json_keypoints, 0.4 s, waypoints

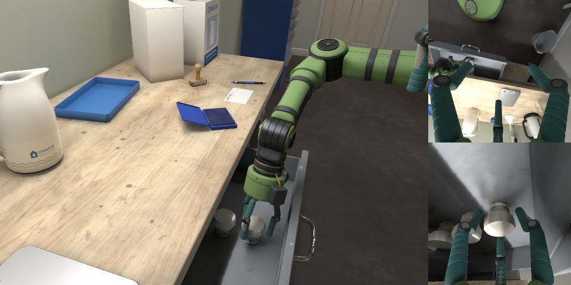R 510 -291 41, 21 15 -97, -84 53 -10, 66. L 477 -7 482, 0 0 -100, 0 100 0, 102. Camera 820 153 594, -35 -78 -52, -92 39 4
{"right": {"points": [484.5, -308.4, 157.0, 546.2, -313.3, 45.6, 473.9, -267.8, 36.7]}, "left": {"points": [476.6, -6.5, 601.7, 476.6, 54.4, 481.7, 476.6, -67.6, 481.8]}}

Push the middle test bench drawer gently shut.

{"right": {"points": [467.6, -277.1, 243.3, 526.9, -304.4, 133.9, 458.1, -255.4, 118.1]}, "left": {"points": [476.7, -6.6, 601.6, 476.7, 54.3, 481.6, 476.7, -67.7, 481.6]}}
